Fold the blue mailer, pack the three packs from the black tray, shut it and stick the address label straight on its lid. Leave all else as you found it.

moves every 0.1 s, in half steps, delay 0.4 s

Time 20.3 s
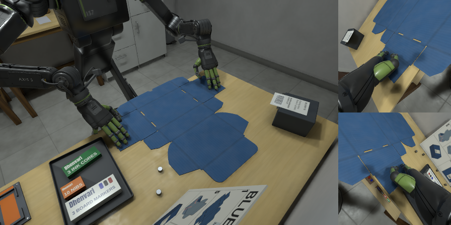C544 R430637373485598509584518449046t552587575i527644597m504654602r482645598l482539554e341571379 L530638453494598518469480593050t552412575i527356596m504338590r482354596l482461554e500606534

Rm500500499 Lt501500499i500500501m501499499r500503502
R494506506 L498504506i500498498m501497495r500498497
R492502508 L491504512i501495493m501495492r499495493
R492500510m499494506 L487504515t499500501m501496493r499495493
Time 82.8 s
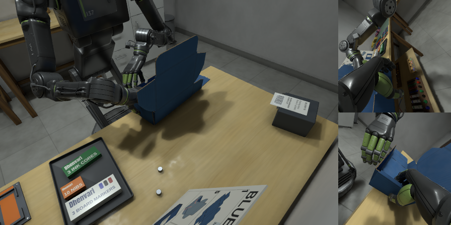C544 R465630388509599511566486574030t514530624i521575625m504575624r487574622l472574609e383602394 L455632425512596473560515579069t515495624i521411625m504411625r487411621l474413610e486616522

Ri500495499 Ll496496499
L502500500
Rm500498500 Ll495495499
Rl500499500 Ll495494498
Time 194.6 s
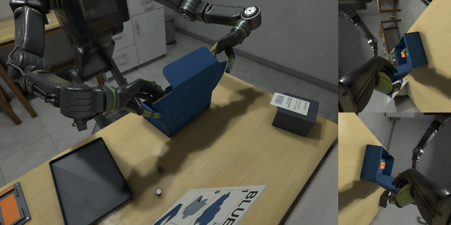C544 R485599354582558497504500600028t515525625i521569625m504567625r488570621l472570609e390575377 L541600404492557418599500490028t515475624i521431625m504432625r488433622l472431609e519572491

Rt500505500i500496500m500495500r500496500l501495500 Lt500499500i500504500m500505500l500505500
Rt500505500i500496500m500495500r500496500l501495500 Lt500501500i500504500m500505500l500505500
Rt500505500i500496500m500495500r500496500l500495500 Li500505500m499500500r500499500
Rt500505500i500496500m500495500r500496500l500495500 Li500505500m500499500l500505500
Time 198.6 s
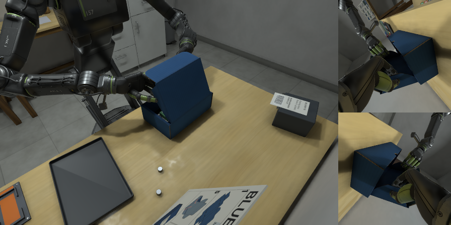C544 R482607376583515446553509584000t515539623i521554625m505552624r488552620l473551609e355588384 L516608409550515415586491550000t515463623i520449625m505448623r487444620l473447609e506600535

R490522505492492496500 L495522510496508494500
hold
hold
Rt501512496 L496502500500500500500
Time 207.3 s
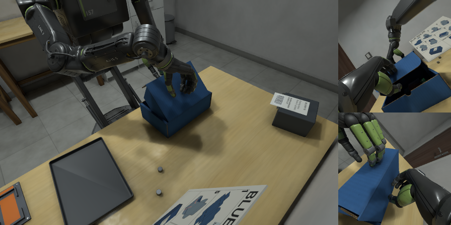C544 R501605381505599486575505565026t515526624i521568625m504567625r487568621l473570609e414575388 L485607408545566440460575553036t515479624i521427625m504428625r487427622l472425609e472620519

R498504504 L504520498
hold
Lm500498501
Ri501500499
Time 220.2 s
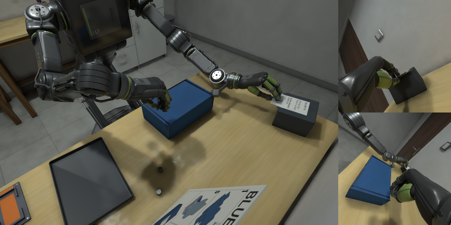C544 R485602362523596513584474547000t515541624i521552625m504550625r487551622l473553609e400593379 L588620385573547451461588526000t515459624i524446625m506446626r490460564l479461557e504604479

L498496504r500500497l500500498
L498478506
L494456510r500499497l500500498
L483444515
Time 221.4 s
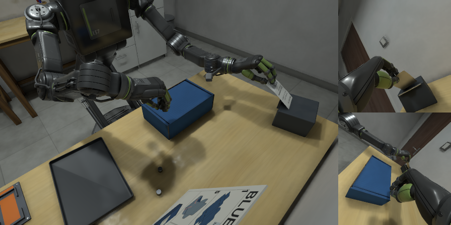C544 R485603362523596513584474548000t515541624i521552625m504550625r487551622l473553609e400593379 L576603392573547450462588527000t515458624i524446625m506447626r490459557l479460552e504615491

L381488524500512498500
L381488524500512498500
L383488522498512500500
L381490516498514500500
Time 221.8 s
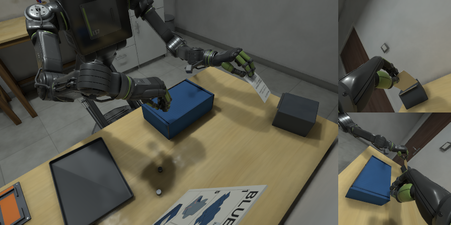C544 R485602362523596513584474548000t515541624i521552625m504550625r487551622l473553609e400593379 L556600396569547445463588529000t515458624i524446625m506447626r490458556l478459551e500623501

L383492512500512500500
L394492505500510500500
L406494495500508500500
L415498482500508500500e473508473
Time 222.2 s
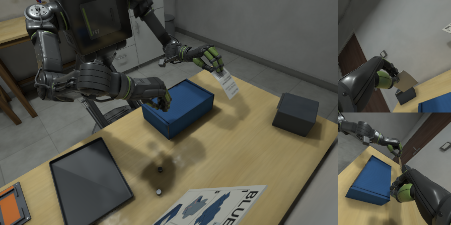C544 R485602362523596513584474548000t515541624i521552625m504550625r487551622l473553609e400593379 L527598400563547438467588533000t515458624i524446625m506447626r490458556l478459551e495629507

L419502472500506500500e484500465
L424504468500506500500
L432508468
L453520478500504500500t500493498i499505498r499499500l500499500
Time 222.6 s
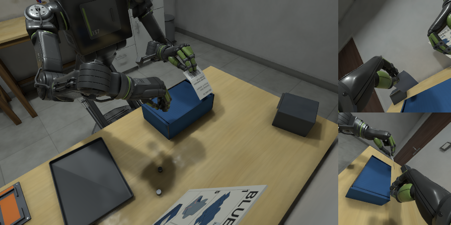C544 R485602362523596513584474548000t515541624i521552625m504550625r487551622l473553609e400593379 L506597398559547434469588535000t515458624i524446625m506447626r490458556l478459551e488632505

L479532489
L490538501
L492536510
L491532516
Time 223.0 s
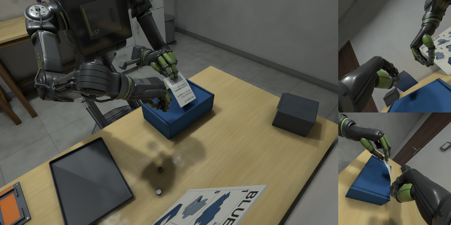C544 R485602362523596513584474548000t515541624i521552625m504550625r487551622l473553609e400593379 L494600392558547433470588536000t515458624i524446625m506447626r490458556l478459551e482633498

L489530515
L489528513
L491524512
L496514508
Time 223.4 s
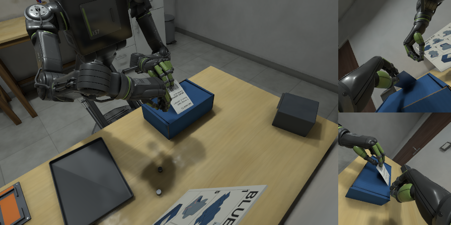C544 R485602362523596513584474548000t515541624i521552625m504550625r487551622l473553609e400593379 L492609393557547433470588536000t515458624i524446625m506447626r489457556l478458551e480635502

hold
hold
hold
hold
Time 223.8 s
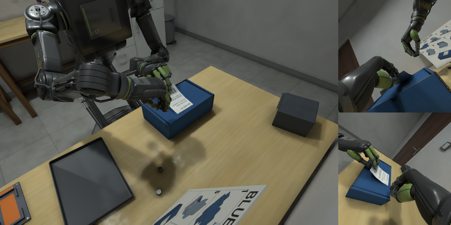C544 R485603362523596513584474547000t515541624i521552625m504550625r487551622l473553609e400593379 L490613395557547433470588536000t515458624i524446625m506447626r489457556l478458551e479637506

hold
L502498502
hold
L502498502
hold
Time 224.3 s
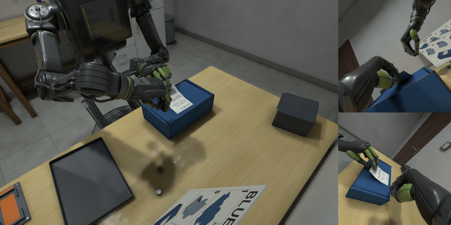C544 R485602362523596513584474547000t515541624i521552625m504550625r487551622l473553609e400593379 L490613395557547433470588536000t515458624i524446625m506447626r489457556l478458551e479637506

hold
R533508524500500502500
R566518545
R581524556
R575524552
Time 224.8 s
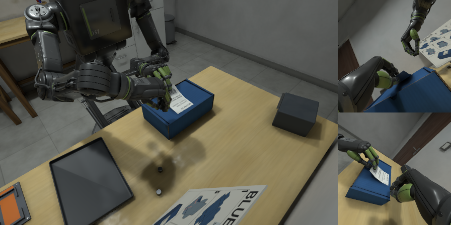C544 R485602362523596513584474548000t515541624i521552625m504550625r487551622l473553609e400593379 L491613395557547433470588536000t515458624i524446625m506447626r489457556l478458551e479636506

R558526541
R539530528
R519534515
R506534506
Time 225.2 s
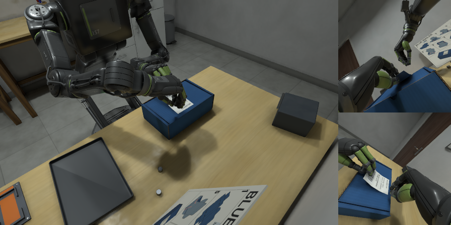C544 R501608372522597513584475548000t515541624i521552625m504550625r487551622l473553609e410593385 L491613395557547433470588536000t515458624i524446625m506447626r489457556l478458551e479636506

R498520502
R498506502
hold
hold
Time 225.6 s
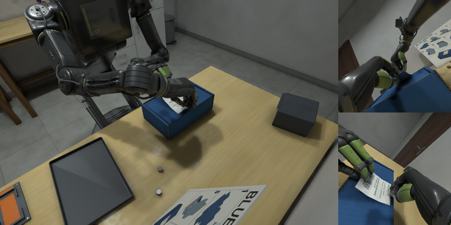C544 R506616376522597513584474547000t515541624i521552625m504550625r487551622l473553609e414595388 L491613395557547433470588536000t515458624i524447625m506447626r489457556l478458551e479636506

Rt501507497i499495498m500498499
R498504502t502513495i499491497m500496499
R498510502t501510496i499493498m500497499
R498512502t501506498i500494498m500498499
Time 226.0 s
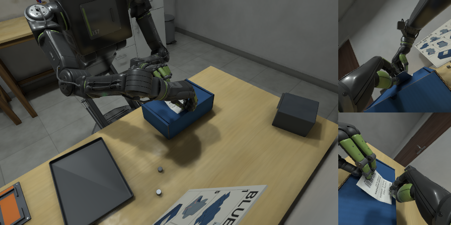C544 R506616376522597513584474547000t515541624i521552625m504550625r487551622l473553609e413596388 L491613395557547433470588536000t515458625i524447625m506447626r489457556l478458551e479636506

R500514502t502512495i499491496m500497498
R500516502t502511495
R500518504t501510495i499491496
R496516508i500491497
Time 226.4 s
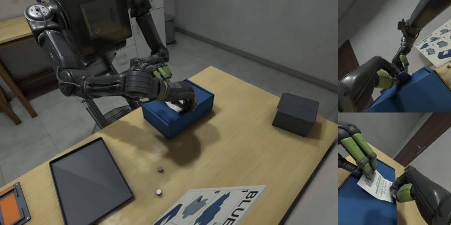C544 R506616376523597513584474548000t515544622i521552626m504549625r487551622l473553609e413596388 L491613395557547433470588536000t515459625i524447625m506447626r489457556l478458551e479636506

R491516514t501508496i500491497
R487516519i500492497
R483516521
R483516521t502508497
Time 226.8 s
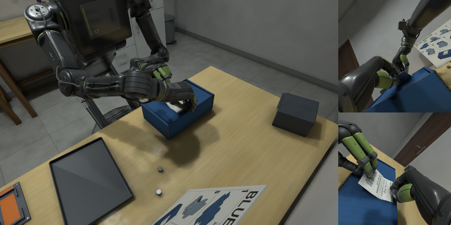C544 R505617376523596512584474547000t514545621i521552625m504549624r487551622l473553609e413597388 L491613395557547433470588536000t515458625i524447625m506447626r489457556l478458551e479636506

R483516521i498492496
R483518523
R481518523t502508497i498491497
R485518521t502509498i499490497
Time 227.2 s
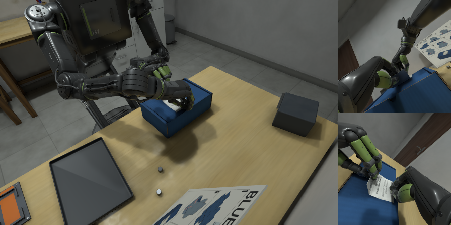C544 R503617379524596512584473547000t514546621i522552625m503549624r487551622l473553609e410600388 L490613395557547433470588536000t515459625i524445625m506446626r489457556l478458551e479637506

Rt503509497
Ri499490496
hold
Lt501493498i498506498m500504498
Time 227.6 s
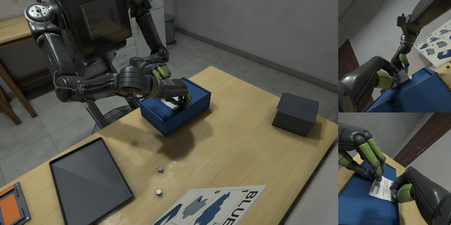C544 R501617380525596511584473547000t514546621i521552626m503552625r487551622l473553609e407603388 L490613396557548433469588537001t514460625i525443626m506446626r489457556l478458551e478637506

L508498496t500497499i499502499m500501499
L508496496496500498500t500501500i500499500m500499500
L508498498t500503500i500497500m500497500
Lt500504500i500496500m500496500
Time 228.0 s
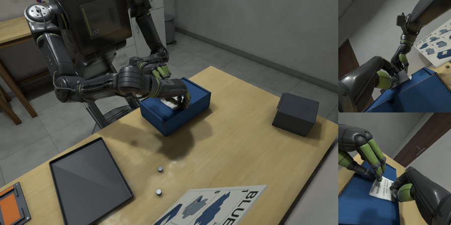C544 R501617380525596511584473547000t514547621i521552626m502552625r487551622l473553609e407603388 L490613396557548433469588537001t514461625i524443626m507446627r489457556l478458551e478637506

L506500500t501509499i500490499m499490498r500501502l501502502
Lt502508499m499492497r500502506l500501503
L500500502504500496500t502508498i500497499m499494497r500501504l501502506
L496500502508500492500t502507499i499502500m500499499r500501503l500501503
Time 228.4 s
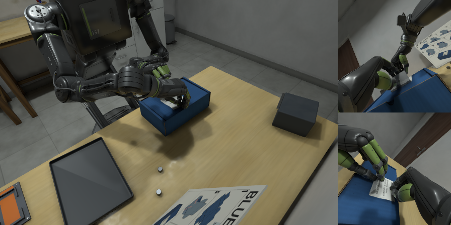C544 R501617381524596512584473547000t514547621i521552626m503551625r487551622l473553609e407603388 L490613396557547432469588536011t514466625i524439626m507440628r489457556l478458551e479637506

L494500502509500488500t501507500m500502500r500500502l501502503
L496498502509500488500t500501501l501501503
L498498502508500490500t499497501i500501500r500500502
R498516506 L498498502508500490500r500500502
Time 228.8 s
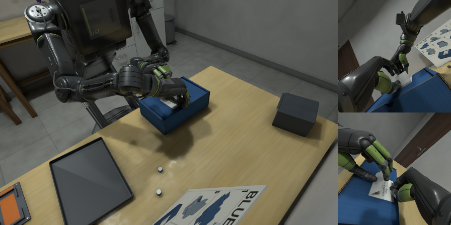C544 R501617382524596512584473548000t514547621i521552626m503551624r487551622l473553609e407603388 L490613396559547434473588539025t516473623i524434625m506433625r490459561l478460556e479636506

Lr500500502
Lr500500502l500500501
hold
hold
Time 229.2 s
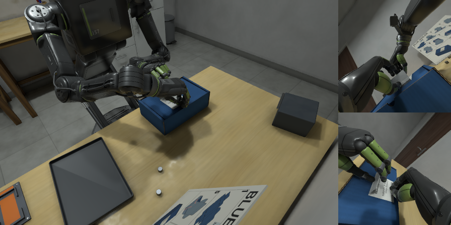C544 R501617382524596512584473548000t514547621i521552626m503551624r487551622l473553609e407603388 L490613396562547437479587544022t515472624i524435625m506435625r490459564l479461559e480636506

L491500512
L485500519
L483500521
L483498519
L483500521
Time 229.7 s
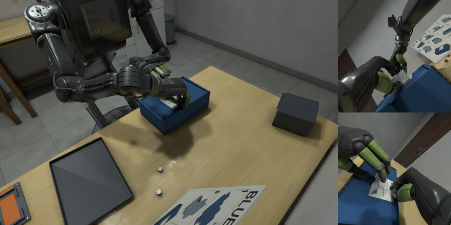C544 R501617382524596512584473547000t514547621i521552626m503550624r487551622l473553609e407603388 L489613397562547437480587545021t515472624i524435625m506435625r490459565l479461560e480636506

L485500519
L491498512
hold
hold
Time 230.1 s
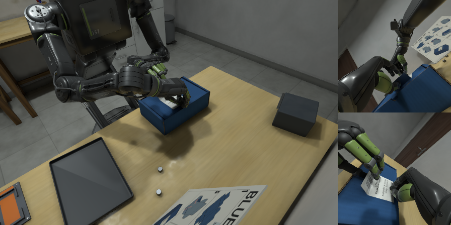C544 R501617382524596512584473548000t514547621i521552626m503550624r487551622l473553609e407603388 L485613401562547437480587545021t515472624i524435625m506435625r490459565l479461560e479637509

hold
hold
hold
L500500500
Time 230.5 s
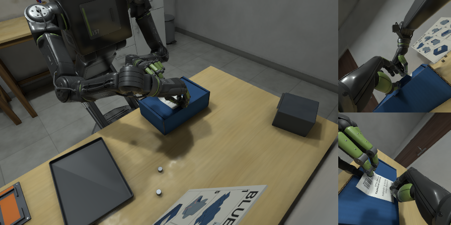C544 R501617382524596512584473548000t514547621i521552626m503550624r487551622l473553609e407603388 L484613402562547437480587545021t515472624i524435625m506435625r490459565l479461560e478638510

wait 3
L485500521502500500500
L470504541
L464512546500500502500
L470524543498498508500
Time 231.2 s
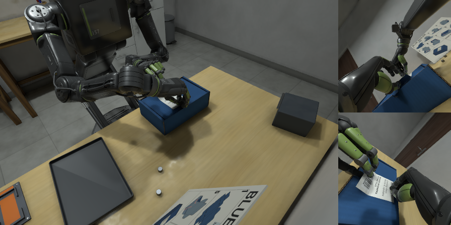C544 R501617382524596512584473548000t514547621i521552626m503550624r487551622l473553609e407603388 L484614402562547437480587545021t515472624i524435625m506435625r490459565l479461560e478638510

L484544531493498518500
L497560518491500524500
L508554502495500518500
L512536491497500510500
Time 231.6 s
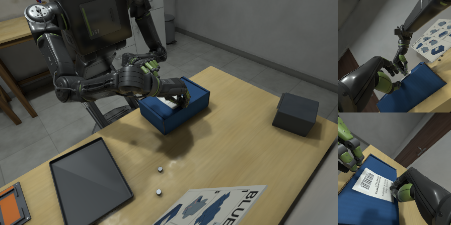C544 R501617382524596512584473547000t514547621i521552626m503550624r487551622l473553609e407603388 L478617411561548437477587545021t515472624i524435625m506435625r490459565l479461560e474640517

L510518493
hold
hold
L498498500
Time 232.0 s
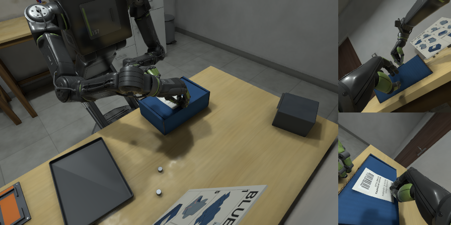C544 R501617382524596512584473547000t514547621i521552626m503550624r487551622l473553609e407603388 L478628411555553435466585541021t515472624i524435625m506435625r490459565l479461560e472640522

R496516506
R485516517
R474514531502502504500
R470514539 Lm501499501
